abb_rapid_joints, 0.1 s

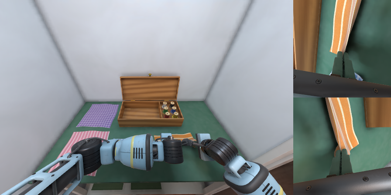R joints 18 36 -19 129 18 -85 -55, 426 -274 63, 55 0 -84, 84 1 55, 1. L joints 71 -1 -87 95 21 -98 -1, 426 -93 67, 55 0 -84, -84 0 -55, 2. Torso joints 476. Base. Head 0 38. Camera 152 0 609, 79 0 -62, 0 -100 0
T_ROB_R: MoveAbsJ [18.4,36.3,-18.9,129.2,17.7,-85.3,-55.0], vmax, fine, tool0;
T_ROB_R: g_MoveTo 1.3;
T_ROB_L: MoveAbsJ [71.1,-1.4,-86.6,95.2,21.0,-97.6,-0.7], vmax, fine, tool0;
T_ROB_L: g_MoveTo 1.8;
Set_torso [475.7];
Set_base [0.0,0.0,0.0];
Set_head [-0.1,38.0];

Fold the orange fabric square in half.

T_ROB_R: MoveAbsJ [13.4,37.1,-18.8,130.6,14.2,-80.9,-53.8], vmax, fine, tool0;
T_ROB_R: g_MoveTo 0.0;
T_ROB_L: MoveAbsJ [69.4,-1.3,-89.6,96.6,16.8,-97.9,2.0], vmax, fine, tool0;
T_ROB_L: g_MoveTo 0.4;
Set_base [-0.1,-0.1,0.0];
Set_head [-0.2,38.0];
